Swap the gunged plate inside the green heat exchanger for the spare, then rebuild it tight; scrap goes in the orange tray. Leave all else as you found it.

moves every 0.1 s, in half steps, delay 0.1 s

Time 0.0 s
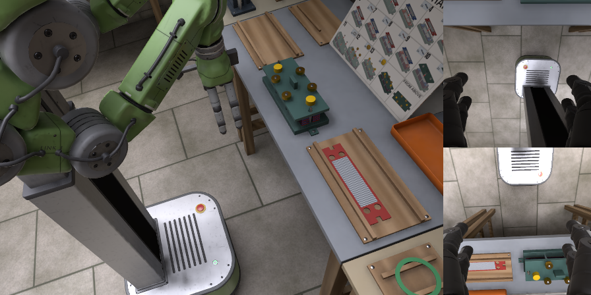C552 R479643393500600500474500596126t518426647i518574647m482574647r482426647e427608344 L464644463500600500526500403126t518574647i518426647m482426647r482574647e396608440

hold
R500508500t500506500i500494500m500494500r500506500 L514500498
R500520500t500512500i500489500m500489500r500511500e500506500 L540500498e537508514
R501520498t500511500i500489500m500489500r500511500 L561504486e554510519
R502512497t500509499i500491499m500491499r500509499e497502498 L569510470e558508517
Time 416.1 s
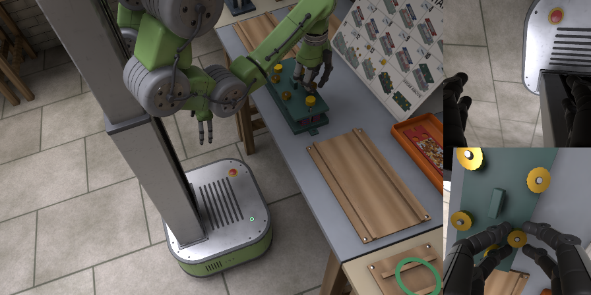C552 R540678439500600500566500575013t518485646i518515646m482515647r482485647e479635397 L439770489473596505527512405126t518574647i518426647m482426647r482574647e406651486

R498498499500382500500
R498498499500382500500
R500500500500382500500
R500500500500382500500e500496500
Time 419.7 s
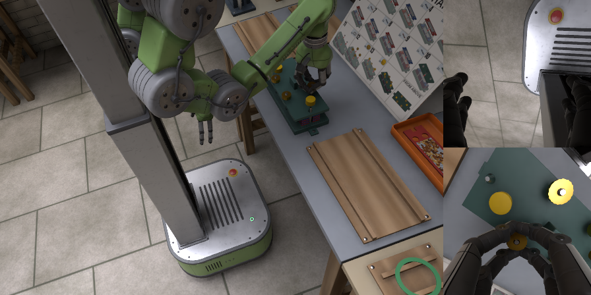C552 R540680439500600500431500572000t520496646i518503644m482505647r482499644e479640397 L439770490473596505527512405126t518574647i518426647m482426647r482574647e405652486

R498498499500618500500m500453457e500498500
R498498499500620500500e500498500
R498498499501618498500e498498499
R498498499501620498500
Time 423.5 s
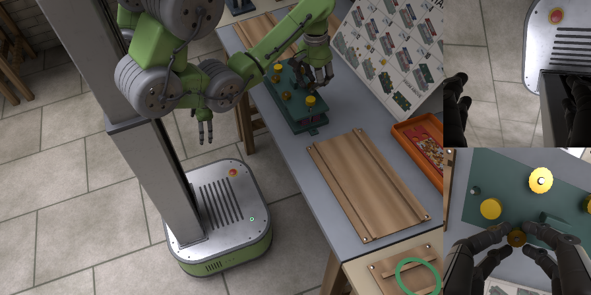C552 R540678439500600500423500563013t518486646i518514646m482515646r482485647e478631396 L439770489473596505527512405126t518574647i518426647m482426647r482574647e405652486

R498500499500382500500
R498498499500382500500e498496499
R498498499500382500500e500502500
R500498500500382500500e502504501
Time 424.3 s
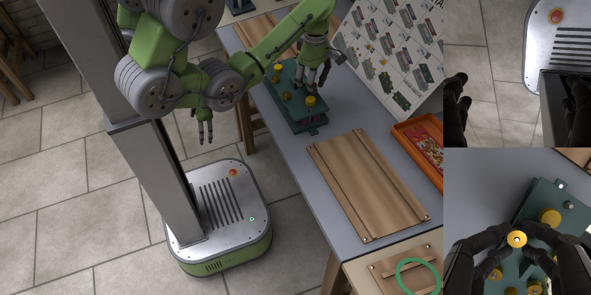C552 R540679439499600500449500414013t518486646i518514646m482514646r482485647e478631396 L439770489473596505527512405126t518574647i518426647m482426647r482574647e405652486

R500504500500380500500t500502500i500498500m500498500r500503500e498504499 Le500498500
R498508499500382500500t500504500i500495500m500496500r500505500
R498508499500390500500m500495500r500505500e497508498 Le500498500
R498504499500430500500t500504500i500495500m500495500r500505500
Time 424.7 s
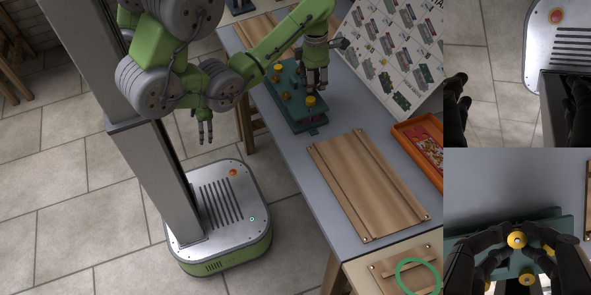C552 R540680439500600500521500402009t518488646i518513646m482513646r482488647e478631396 L439770489473596505527512405126t518574647i518426647m482426647r482574647e405652486

R500500500500480500500t500504500i500495500m500495500r500505500
R500500500500542500500t500504500i500495500m500495500r500505500
R500500500501592498500t500504500i500495500m500495500r500504500
R498500499501616498500t500506498i500490496m500490496r500510496
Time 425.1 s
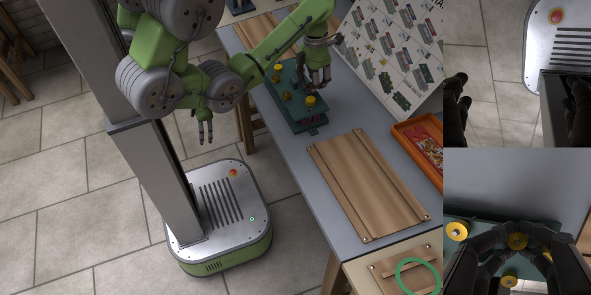C552 R540680439500600500531500405000t518492647i518507647m482508647r482494647e478633396 L439770489473596505527512405126t518574647i518426647m482426647r482574647e405652486

R498500499500618500500t500520489i500471482m500470482r500529482
R500502500500618500500t500532478i500457465m500455464r500544464
R500500500500618500500t500535474i500454458m500453457r500547457
R500498500501618498500i500458461m500455459r500543460
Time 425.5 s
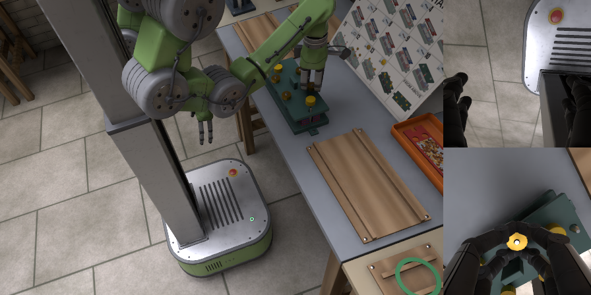C552 R540681439500600500448500414000t520496645i518502644m482504646r482498645e479638397 L439770489473596505527512405126t518574647i518426647m482426647r482574647e405652486

R500498500501620498500i500458462e503512502
R500498500500618500500
R500498500500618500500r500542461e503502502
R500498500500618500500t498533475e500498500
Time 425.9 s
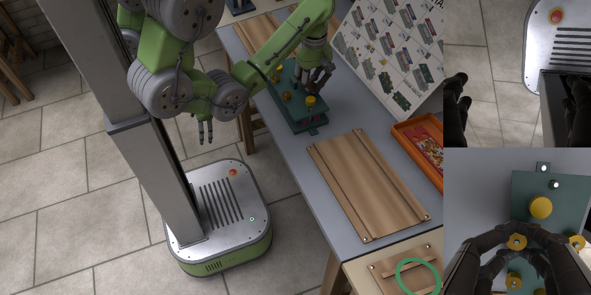C552 R540681439500600500404500473000t520496645i518502644m482505646r482499644e479640397 L439770489473596505527512405126t518574647i518426647m482426647r482574647e405652486

R500498500500618500500t497532476e500496500
R500498500500620500500e500498500
R500498500500620500500
R498498499500620500500r500542462e502504501
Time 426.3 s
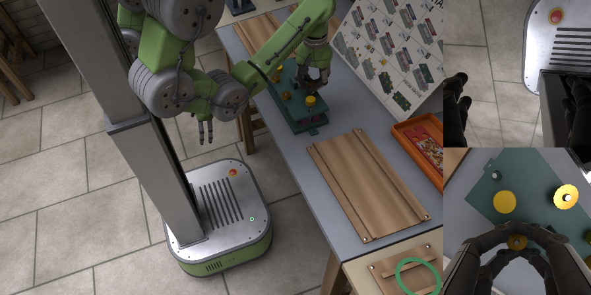C552 R540681439500600500417500555000t521496645i518501644m482505646r482499644e480640397 L439770489473596505527512405126t518574647i518426647m482426647r482574647e405652486

R498498499500620500500e500498500
R498500499500618500500e498494499
R498498499501618498500m500453458e500498500
R498498499501618498500e498500499
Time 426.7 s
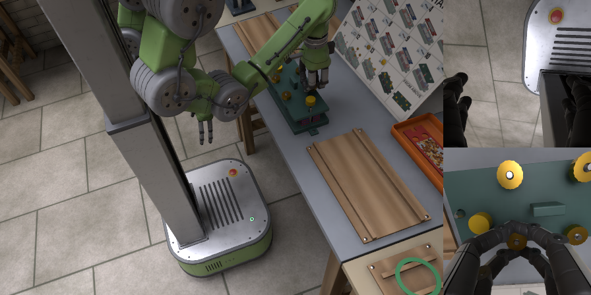C552 R540681439500600500498500600000t520495646i518500644m482506647r482499644e480641397 L439770489473596505527512405126t518574647i518426647m482426647r482574647e406651486

R498498499500618500500t498533475e502500501
R498498499500618500500m500452457e502500501
R498498499500620500500i500459463e500498500
R498498499500620500500
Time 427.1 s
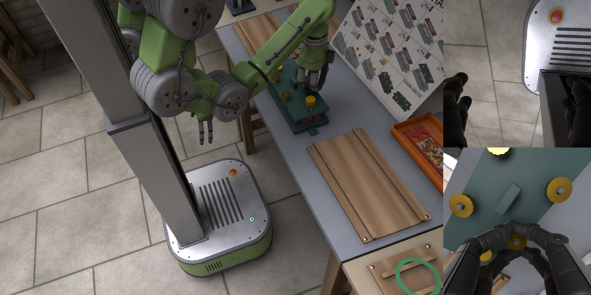C552 R540681439500600500567500574000t520495646i518500643m482506647r482500644e480641397 L439770489473596505527512405126t518574647i518426647m482426647r482574647e406651486

R498498499501620498500t498534474e503510502
R498498499501618498500
R497498500501610498500t498534474i500460464r500541463
R497498500500572500500t498526482i500469476m500461470r500531476
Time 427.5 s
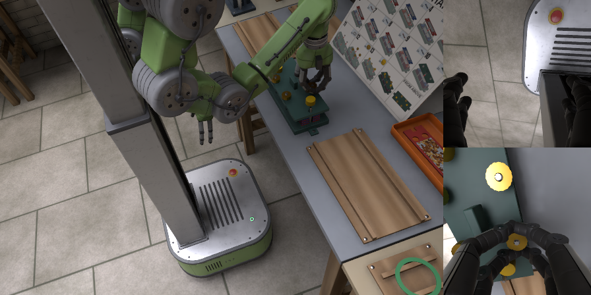C552 R540681439500600500600500498000t520494646i518500643m482507647r482500644e480643397 L439770489473596505527512405126t518574647i518426647m482426647r482574647e406651486

Rt498508495i500492495m500485490r500507495
R500498500502504501500t499495500i500512503m500504498r500488503
Rt499492501i500515503m500508499r500485503
Ri500515504r500485504
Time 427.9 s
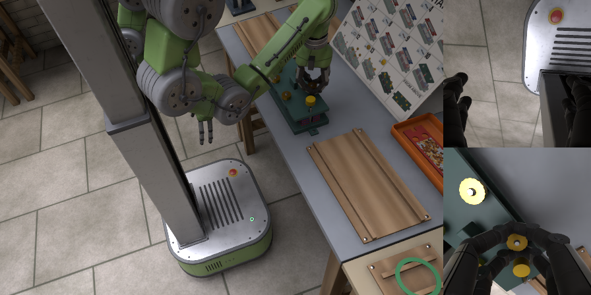C552 R540681439500600500594500466000t519492645i518503644m482507645r482497644e481644398 L439770489473596505527512405126t518574647i518426647m482426647r482574647e406651486

Rt499495501i500512503m500507501r500488502
Rt499499500i500504501m500502501r500495501
Ri500501500r500499500
R498500499i500498500r500502500
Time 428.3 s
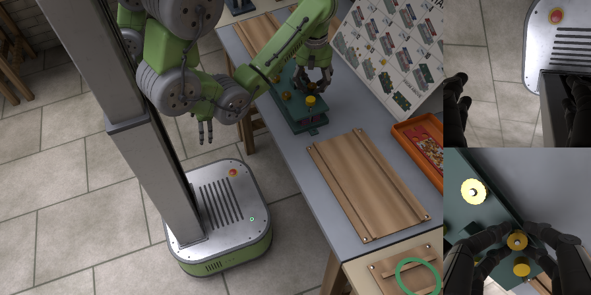C552 R540681439500600500594500466015t518485647i518516647m482515646r482484647e481644398 L439770489473596505527512405126t518574647i518426647m482426647r482574647e406651486

hold
Ri500499500
hold
R500498500500492500500
R500494500500452500500
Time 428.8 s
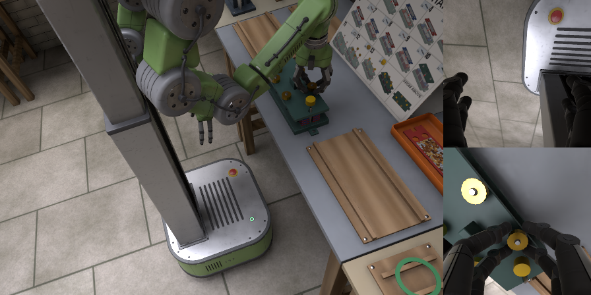C552 R540681439500600500594500467013t518486647i518515647m482515647r482485647e481644398 L439770489473596505527512405126t518574647i518426647m482426647r482574647e406651486

R498488499500410500500
R500490497498386499500
R500494500500382500500e494470495 Le500502500
R500498500500382500500
